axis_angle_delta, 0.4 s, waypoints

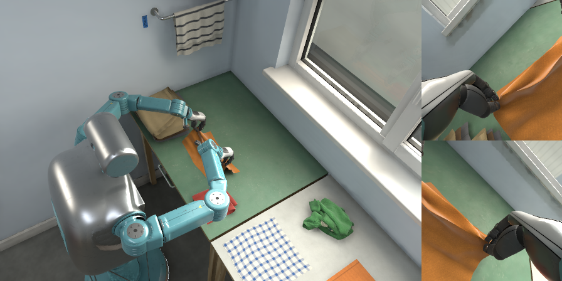R 609 11 880, 0 0 -100, 100 0 0, 1, tips 15 37 123, 21 52 125, 4 53 124. L 609 256 880, 0 0 -100, -100 0 0, 0, tips 16 -40 123, 21 -54 125, 4 -54 124. Base. Camera 35 -736 2218, 34 52 -78, 86 -52 3

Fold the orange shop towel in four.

right position: 0.0 -0.1 4.0; rotation: -0.58 0.56 0.58 0.1; gripper: 0.0; thumb: 0.2 0.9 -0.3; index: 0.0 -0.6 -0.2; middle: 0.0 -0.2 0.0
left position: 0.0 0.0 4.0; rotation: -0.42 0.83 -0.37 0.1; thumb: 0.1 -0.8 -0.3; index: -0.1 0.4 -0.1; middle: 0.0 0.2 -0.1
